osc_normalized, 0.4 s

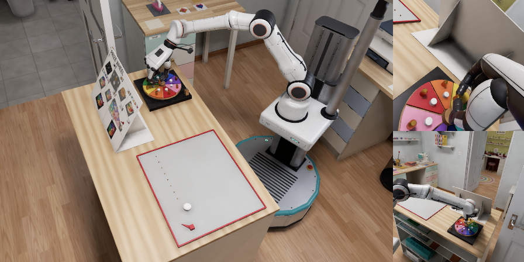R 429 -599 85, 7 -1 -100, 98 -17 7, 0, tips 24 50 154, 26 78 157, 9 64 89, -14 60 80, -31 59 72. Base. Camera 1360 394 1267, -52 -40 -75, -65 75 5

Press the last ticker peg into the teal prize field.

[-0.281, -0.464, -0.023, -0.004, -0.001, 0.004, 1.00, 0.000, 0.000, 0.000, 0.000, 0.000, 0.000, 0.000, 0.000, 0.000, 0.000, 0.000, 0.000, 0.000, 0.000, 0.000, 0.000, 0.000, 0.000]
